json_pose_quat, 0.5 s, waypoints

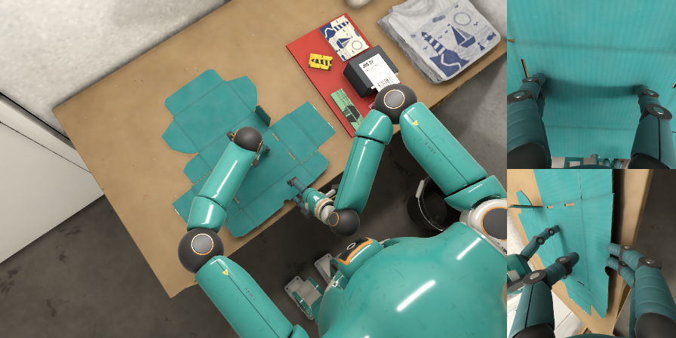R 381 -27 54, 63 2 -78, -78 -2 -63, 40, tips 0 -27 146, 12 30 148, -12 30 148. L 535 30 16, 2 0 -100, 2 -100 0, 126, tips 0 75 145, 12 -74 146, -12 -75 147. Base. Camera 289 200 1112, 20 -15 -97, -61 -79 0
{"right": {"position": [0.381, -0.027, 0.054], "rotation": [0.240, -0.674, 0.660, -0.230], "gripper": 0.040, "thumb": [0.000, -0.027, 0.146], "index": [0.012, 0.030, 0.148], "middle": [-0.012, 0.030, 0.148]}, "left": {"position": [0.535, 0.030, 0.016], "rotation": [0.002, -1.000, -0.011, -0.009], "gripper": 0.126, "thumb": [0.000, 0.075, 0.145], "index": [0.012, -0.074, 0.146], "middle": [-0.012, -0.075, 0.147]}, "base": [0.000, 0.000, 0.000]}

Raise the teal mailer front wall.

{"right": {"position": [0.419, -0.026, 0.083], "rotation": [0.252, -0.666, 0.659, -0.242], "gripper": 0.028, "index": [0.012, 0.012, 0.143], "middle": [-0.012, 0.024, 0.146]}, "left": {"position": [0.530, 0.033, -0.004], "rotation": [0.003, -1.000, -0.007, 0.000], "gripper": 0.119, "thumb": [0.000, 0.073, 0.146], "index": [0.012, -0.072, 0.148], "middle": [-0.012, -0.071, 0.148]}}
